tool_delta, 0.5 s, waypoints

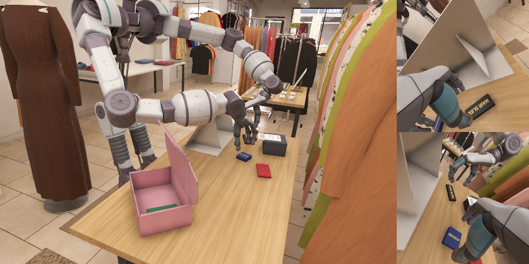R 239 500 1079, 10 99 -9, 68 0 73, 82, tips 21 7 153, 30 109 155, 6 109 155. L 299 482 1304, -2 98 -21, 100 1 -4, 66, tips 21 -15 154, 30 -101 155, 6 -101 154. Base. Camera 581, 1 38 92, 100 -4 0

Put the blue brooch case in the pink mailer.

R508499561499500496501t500500500i500500500m500500500 L514504580499500499501t500500500m500500500 B500500500
